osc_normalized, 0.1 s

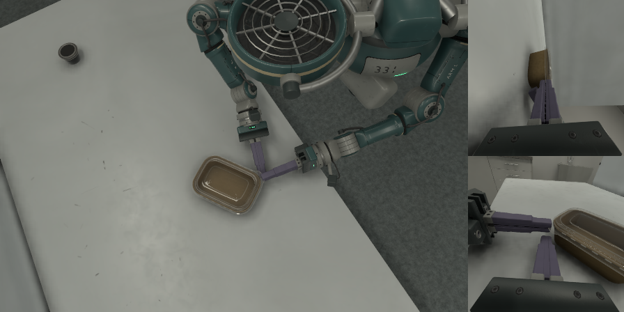R 310 -314 19, 91 17 -37, 18 -98 1, 0. L 328 -306 45, 31 -95 -8, 3 -7 100, 0. Camera 671 -319 1032, -38 -7 -92, 2 100 -8

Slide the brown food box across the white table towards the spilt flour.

[0.015, -0.004, 0.007, 0.000, 0.001, -0.011, 1.00, -0.001, 0.000, 0.007, -0.009, -0.007, 0.000, 1.00]
